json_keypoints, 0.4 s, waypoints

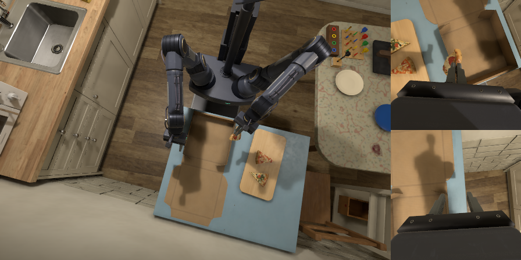R 578 -185 982, 48 1 -88, 0 -100 0, 53. L 424 118 1015, 43 -20 -88, -44 -90 0, 2. Base. Camera 647 -54 1969, -19 -5 -98, -24 97 0
{"right": {"points": [521.2, -185.8, 1087.8, 578.2, -148.6, 982.3, 578.4, -221.6, 982.1]}, "left": {"points": [372.8, 142.1, 1120.6, 419.1, 107.5, 1014.8, 428.9, 127.7, 1014.9]}, "base": [0.0, 0.0, 0.000]}

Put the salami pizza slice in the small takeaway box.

{"right": {"points": [521.4, -186.0, 1087.7, 578.3, -148.9, 982.2, 578.5, -221.9, 981.9]}, "left": {"points": [382.5, 93.2, 1127.8, 422.1, 50.8, 1022.1, 436.0, 70.9, 1022.1]}}
